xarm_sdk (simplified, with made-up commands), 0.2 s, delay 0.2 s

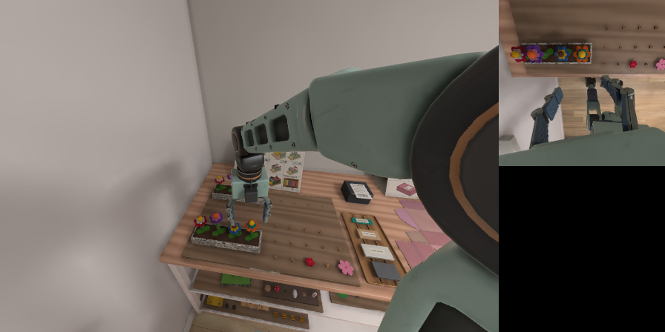R 334 236 272, 0 0 -100, 34 -94 0, 92. Base. Camera 5 155 719, 79 19 -58, 24 -97 0
arm.set_servo_cartesian([334.2, 235.9, 272.1, -179.8, -0.3, 19.8])
arm.set_gripper_position(568)
base.move(0.0, 0.0, 0.0)

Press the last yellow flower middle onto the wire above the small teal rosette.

arm.set_servo_cartesian([319.6, 235.5, 273.4, -179.7, 0.2, 19.8])
arm.set_gripper_position(647)
base.move(0.1, 0.0, 0.0)
